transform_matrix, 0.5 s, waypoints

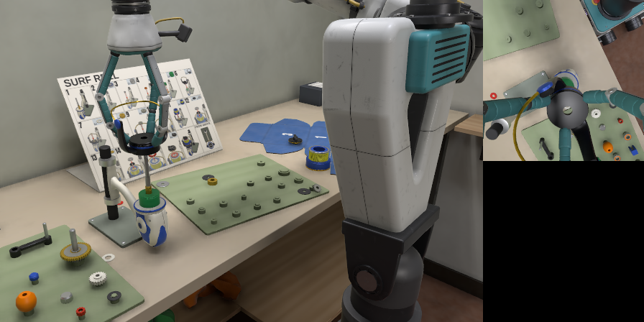R 404 151 232, -1 0 -100, -51 86 0, 45, tips 0 -24 198, 28 17 199, -25 17 199. Camera -204 550 486, 63 -67 -39, -73 -69 1
matrix: -0.859 -0.511 -0.010 0.404 -0.511 0.859 -0.005 0.151 0.011 0.001 -1.000 0.232; gripper: 0.045; thumb: 0.000 -0.024 0.198; index: 0.028 0.017 0.199; middle: -0.025 0.017 0.199

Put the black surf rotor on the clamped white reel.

matrix: -0.859 -0.513 -0.010 0.404 -0.513 0.859 -0.004 0.151 0.011 0.001 -1.000 0.192; gripper: 0.030; thumb: 0.000 -0.011 0.195; index: -0.002 0.004 0.189; middle: 0.004 0.007 0.190
